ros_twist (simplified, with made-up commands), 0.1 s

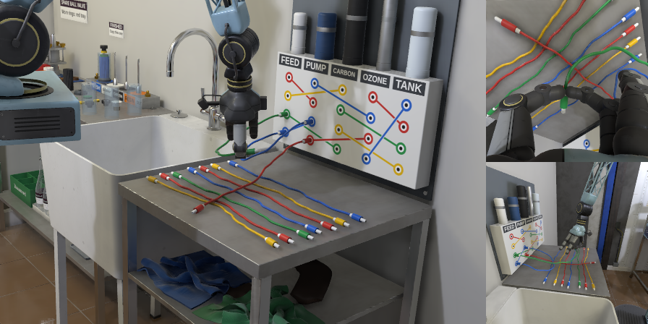R 603 67 975, 14 16 -98, 41 89 20, 0, tips 0 -15 158, 30 100 175, 0 7 160, -30 105 172. Base. Camera -33 -1335 1436, 40 87 -30, 91 -40 5

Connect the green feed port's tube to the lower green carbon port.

twist: {linear: {x: 0.156, y: -0.048, z: 0.003}, angular: {x: 0.14, y: -0.11, z: 1.41}}
gripper: {position: 0.000}
thumb: {thumb_x: 0.000, thumb_y: 0.000, thumb_z: 0.000}
index: {index_x: 0.000, index_y: 0.000, index_z: 0.000}
middle: {middle_x: 0.000, middle_y: 0.000, middle_z: 0.000}
ring: {ring_x: 0.000, ring_y: 0.000, ring_z: 0.000}
cmd_vel: {linear: {x: 0.000, y: 0.000}, angular: {z: 0.00}}
